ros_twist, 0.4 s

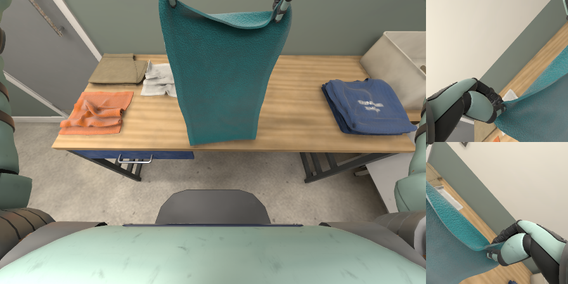R 482 -137 1242, 9 0 -100, 100 0 9, 1, tips 14 31 104, 17 45 104, 5 45 104. L 483 82 1260, 9 0 -100, -100 0 -9, 0, tips 17 -38 102, 19 -46 105, 7 -43 104. Base. Head 0 57. Camera 110 0 1381, 46 0 -89, 0 -100 0

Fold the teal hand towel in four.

right_twist: {linear: {x: 0.093, y: -0.002, z: -0.081}, angular: {x: 0.00, y: -0.06, z: 0.00}}
right_gripper: {position: 0.000}
right_thumb: {thumb_x: 0.000, thumb_y: 0.000, thumb_z: 0.000}
right_index: {index_x: 0.000, index_y: 0.000, index_z: 0.000}
right_middle: {middle_x: 0.000, middle_y: 0.000, middle_z: 0.000}
left_twist: {linear: {x: 0.092, y: 0.001, z: -0.082}, angular: {x: 0.00, y: -0.05, z: 0.00}}
left_gripper: {position: 0.000}
left_thumb: {thumb_x: 0.000, thumb_y: 0.000, thumb_z: 0.000}
left_index: {index_x: 0.000, index_y: 0.000, index_z: 0.000}
left_middle: {middle_x: 0.000, middle_y: 0.000, middle_z: 0.000}
cmd_vel: {linear: {x: 0.000, y: 0.000}, angular: {z: 0.000}}
head: {pan: 0.00, tilt: 0.00}
